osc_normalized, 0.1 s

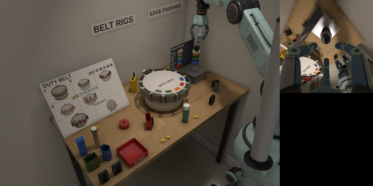R 598 -235 301, 0 0 -100, -97 -25 0, 55, tips 0 -36 147, 31 18 147, -31 18 147. Camera -252 790 832, 67 -45 -59, -58 -81 -4

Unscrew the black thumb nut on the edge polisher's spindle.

[0.017, -0.001, -0.044, 0.000, -0.002, -0.038, 0.21, 0.000, 0.000, 0.000, 0.000, 0.000, 0.000, 0.000, 0.000, 0.000]
